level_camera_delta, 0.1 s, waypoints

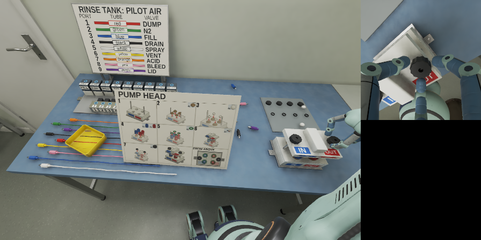R 553 473 267, 0 100 0, 31 0 -95, 41, tips 0 -28 147, 25 14 147, -24 15 147. Base. Head -10 53. Camera 610, 0 80 60, 100 0 0

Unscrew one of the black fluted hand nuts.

R500500500500576500499t500500500i499500500m500500500 B500500500 E497499
